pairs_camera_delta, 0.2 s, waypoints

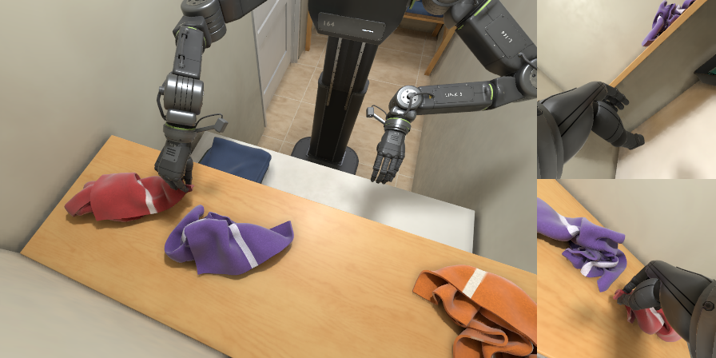R -187 14 613, 1 56 83, -37 77 -51, 0, tips 13 35 105, 13 47 106, 5 36 57, -8 33 52, -17 33 47. L 293 -18 735, -15 83 54, 34 -47 81, 57, tips 13 -4 104, 17 -74 105, 3 -74 106, -11 -74 102, -23 -76 91. Base. Camera 1009, -6 -46 -89

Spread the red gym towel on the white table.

R: position x=-5 y=-14 z=-19 rotation rx=-4.6 ry=-1.4 rz=+1.0 thumb thumb_x=+7 thumb_y=+41 thumb_z=-29 index index_x=+11 index_y=-42 index_z=-31 middle middle_x=+0 middle_y=+0 middle_z=-4 ring ring_x=+0 ring_y=+1 ring_z=-3 little little_x=+0 little_y=+0 little_z=-2 | L: position x=+0 y=+0 z=+0 grip=-1 thumb thumb_x=+0 thumb_y=+0 thumb_z=+0 index index_x=+0 index_y=+0 index_z=-1 little little_x=+0 little_y=+0 little_z=+0 | base forward=+0 left=+0 turn_left=+0.0
